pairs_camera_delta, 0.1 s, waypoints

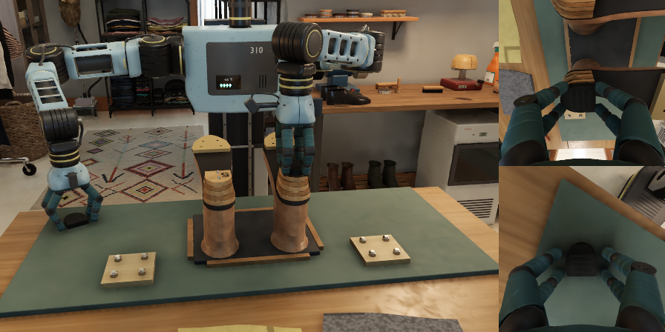R -397 117 990, 0 93 38, 81 -22 54, 55, tips 19 -36 131, 19 35 131, -19 36 131, -19 -35 131. L 83 -7 821, 0 93 37, -8 -37 93, 35, tips 19 25 131, 19 -26 131, -19 -32 131, -19 27 131. Base. Camera 1383, 0 -93 -37

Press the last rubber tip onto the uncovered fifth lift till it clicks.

R: position x=+0 y=+3 z=+1 rotation rx=+0.2 ry=+0.0 rz=-0.1 grip=-14 thumb thumb_x=+0 thumb_y=+8 thumb_z=+0 index index_x=+0 index_y=-10 index_z=+0 middle middle_x=+0 middle_y=-9 middle_z=+0 ring ring_x=+0 ring_y=+8 ring_z=+0 | L: position x=+0 y=+1 z=-1 grip=-14 thumb thumb_x=+0 thumb_y=-9 thumb_z=-2 index index_x=+0 index_y=+13 index_z=-3 middle middle_x=+0 middle_y=+16 middle_z=-3 ring ring_x=+0 ring_y=-15 ring_z=-4 | base forward=+0 left=+0 turn_left=+0.0
